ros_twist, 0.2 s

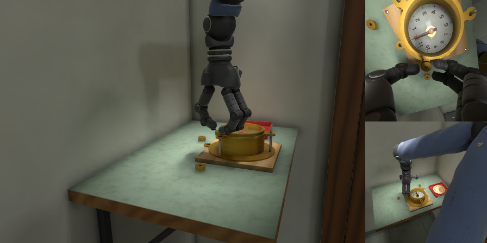R 662 63 86, 0 0 -100, -94 -35 0, 27, tips 0 -25 158, 15 24 160, -15 24 160. Base. Camera 41 374 279, 92 -31 -23, -33 -94 -3

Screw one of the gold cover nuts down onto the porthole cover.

twist: {linear: {x: -0.002, y: 0.001, z: -0.001}, angular: {x: -0.01, y: -0.04, z: 1.84}}
gripper: {position: 0.027}
thumb: {thumb_x: 0.000, thumb_y: 0.000, thumb_z: 0.000}
index: {index_x: 0.000, index_y: 0.000, index_z: 0.000}
middle: {middle_x: 0.000, middle_y: 0.000, middle_z: 0.000}
cmd_vel: {linear: {x: 0.000, y: 0.000}, angular: {z: 0.00}}
